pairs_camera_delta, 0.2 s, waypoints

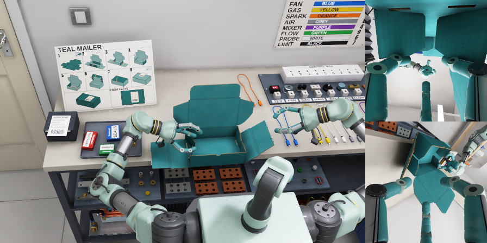R 376 17 1355, -86 25 44, -50 -55 -67, 59, tips 0 -38 147, 32 19 146, -33 19 147. L 50 69 1398, 93 28 22, -15 -27 95, 65, tips 0 40 146, 35 -20 147, -35 -21 146. Base. Camera 1977, 4 -68 -73

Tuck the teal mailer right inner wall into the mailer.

R: position x=-2 y=+15 z=+41 rotation rx=-0.9 ry=-6.5 rz=+6.0 grip=+1 thumb thumb_x=+0 thumb_y=+0 thumb_z=+0 index index_x=+0 index_y=+1 index_z=+0 middle middle_x=+0 middle_y=-1 middle_z=+0 | L: position x=-1 y=+5 z=+7 rotation rx=-0.6 ry=-0.2 rz=-0.2 grip=+12 thumb thumb_x=+0 thumb_y=+10 thumb_z=+1 index index_x=+10 index_y=+0 index_z=+1 middle middle_x=+0 middle_y=+0 middle_z=+0 | base forward=+0 left=+0 turn_left=+0.0
